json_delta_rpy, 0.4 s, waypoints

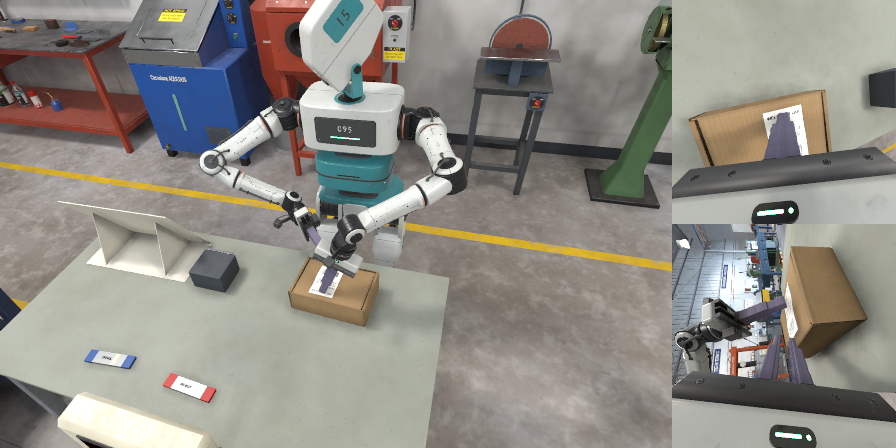R 426 -2 909, 69 70 -18, -26 1 -97, 14. L 548 26 894, 8 -35 -93, -10 -93 34, 0. Base. Camera 1287 347 1869, -70 -25 -67, -28 96 -7

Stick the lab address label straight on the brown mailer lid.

{"right": {"position": {"x": -21.8, "y": -43.3, "z": 23.1}, "rotation": {"roll": 0.1, "pitch": 0.0, "yaw": 0.1}}, "left": {"position": {"x": -18.4, "y": 0.3, "z": 13.4}, "rotation": {"roll": 0.2, "pitch": 0.1, "yaw": 0.0}}, "base": {"forward": 0.1, "left": 0.1, "turn_left": 0.0}}
